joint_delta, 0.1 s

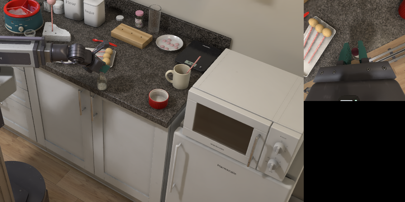R joints 57 6 6 31 -56 133, 398 -389 116, 67 -24 -71, -34 -94 0, 22. Torso joints 686. Base. Camera -852 -1337 1359, 64 36 -68, 53 -85 6

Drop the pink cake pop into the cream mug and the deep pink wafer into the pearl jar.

R507498498494490497498
